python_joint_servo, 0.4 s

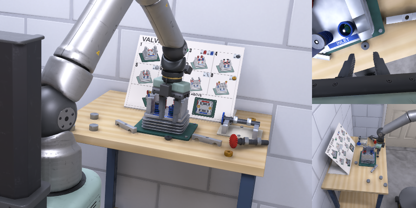R joints 22 32 7 101 -5 47 3, 543 -149 80, 0 0 -100, -27 -96 0, 40. Torso joints 518. Camera -808 -461 545, 92 24 -29, 28 -96 8
arm.servo_j([0.385, 0.566, 0.128, 1.756, -0.092, 0.825, 0.059])
arm.gripper.move(0.040)
torso.move(0.518)

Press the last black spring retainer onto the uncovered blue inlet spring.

arm.servo_j([0.409, 0.591, 0.146, 1.779, -0.114, 0.777, -0.038])
